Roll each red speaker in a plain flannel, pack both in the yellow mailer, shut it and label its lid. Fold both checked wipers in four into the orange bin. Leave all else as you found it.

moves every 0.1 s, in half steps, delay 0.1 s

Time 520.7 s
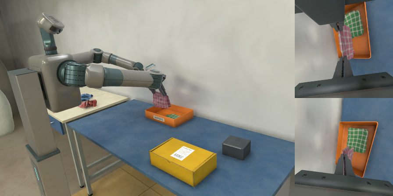C518 R519637679533587537434549444004e495575569 L499637703542587527433549444004e392547695

R557514553511500487500 L558514554511500487500
R560524553511500487500 L558522554511498487500
R557532553511500487500 L555534554511498487500
R551544545509500489500 L550544546509500489500
R541550537507500490500 L538550537507500490500
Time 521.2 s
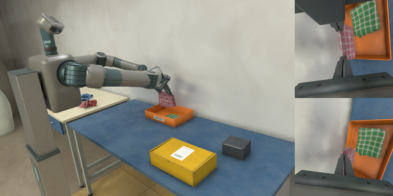C518 R531641691539582543438557447004e489577578 L511641714548582532438558447004e399555689

R527554525506500491500 L527554525
R518554514 L518554514505500494500
R509548506 L507550507
R504538502 L504540502
R499524498502500499500 L500524500
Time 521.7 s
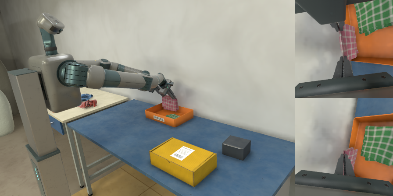C518 R538652697543578546441562449004e480582586 L518652720552578535440562449004e404567682

hold
hold
hold
L494498495
hold
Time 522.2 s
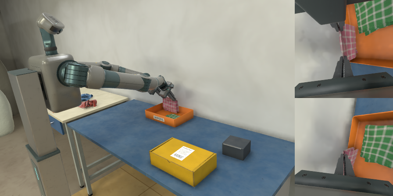C518 R538655697543578546441563449004e478584588 L518655720552578535441563450004e405570679

hold
hold
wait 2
R494494495 L495494496
hold
R494494495
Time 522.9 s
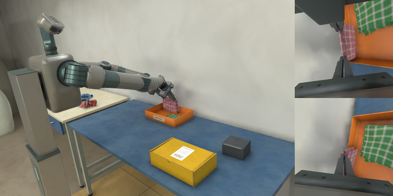C518 R538655697543578546441563449004e478584588 L518655720552578535441563449004e405570680

hold
L495496496
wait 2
R491504491 L490504493
R485512486498500501500 L484512487498500501500e502504496
R475524479 L473522480e496504505
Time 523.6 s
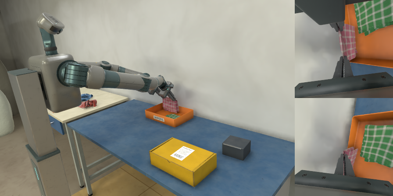C518 R537655697543578546441563449004e479584587 L518655720552578535441563450004e404570680

R469530473498500504500 L466530473498500504500
R462534468496500505500e509516479 L461534469496500505500
R460534467495500506500 L458534466495500506500
R458534466493500507500 L458534466493500507500
R457532464494500509500 L456532465493500507500
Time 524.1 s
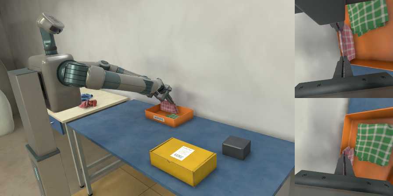C518 R532661692541579544439560448004e482587582 L512661715550580534439560448004e402570683

R456530462494500509500 L454532464493500510500
R456530462494500509500 L454530464493500510500
R454532464493500510500 L456530462493500510500
R457532464491500509500 L454530464491500509500
R457532464491500509500 L456532465491500509500
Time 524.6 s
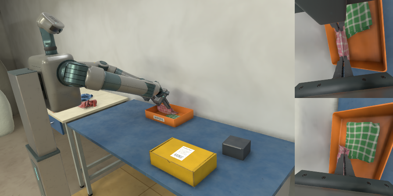C518 R524668685537584541436554446004e484591576 L504668709545584530436554445004e398570686

R458532466491498509500 L457534464494500509500
R457534464493500510500 L457536464494500509500e497512500
R460534465494500509500 L458534466494500509500
R462532468494500509500 L461532469493500507500
R466530473493500507500 L466528473493500507500
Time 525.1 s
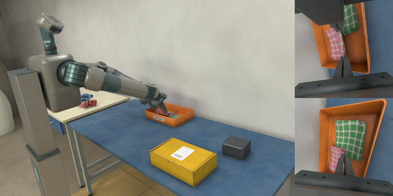C518 R516675678531588536433547443004e485595572 L496676702540588526433548443004e396572688

R472524478495500506500 L471524476495500506500
R477518482496500505500 L477518482496500505500
R486510488
hold
hold
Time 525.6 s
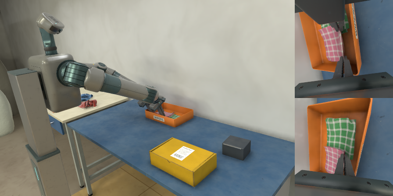C518 R511680674528590533431543441004e485597569 L491681698537590522431543441004e394574689

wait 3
R499498498 L499498498
R500500500 L499500498
hold
L499498498
hold
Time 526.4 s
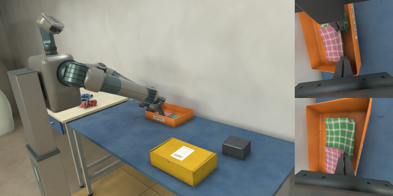C518 R511681674527590533431542441004e485598570 L491681697537590522431542441004e394574689

hold
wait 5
R499496498500500500514 L499498498500500500514
hold
hold
hold
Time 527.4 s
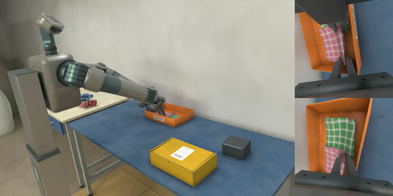C518 R511681674527590533431542441018e485598570 L491681698537590522431542441018e394574688

R496496498 L496496498
R493486493 L491486494
R489472488 L487472492
R486456483e521480485 L479454488
R483446480 L476444487
R484448482 L477448489
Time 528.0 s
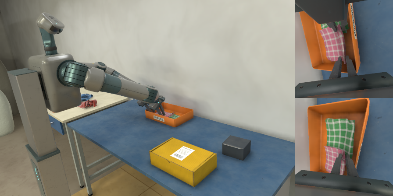C518 R510678673527590533431542441018e487597568 L490678697537590522431542441018e393572690

R486456483 L482458488
R488458486498500501500 L484460492500498503500e500472507
R490448485495502503506 L486452490498498504505e500464507
R488432479493504505500 L482436488496496508500e497454510
R484418470492504506513 L474424484496496508507e496446512
